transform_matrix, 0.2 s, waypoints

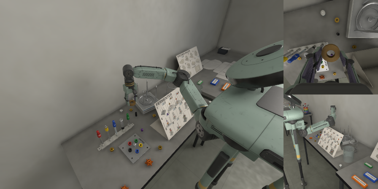R 734 167 226, 0 0 -100, -11 -99 0, 53. Base. Camera 77 533 862, 65 -45 -61, -60 -80 -4
matrix: 0.994 -0.111 0.000 0.734 -0.111 -0.994 0.003 0.167 0.000 -0.003 -1.000 0.226; gripper: 0.053
base: 0.000 0.000 0.000

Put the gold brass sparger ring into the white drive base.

matrix: 0.994 -0.111 0.002 0.733 -0.111 -0.994 0.002 0.167 0.001 -0.003 -1.000 0.227; gripper: 0.042
base: 0.038 -0.028 0.033
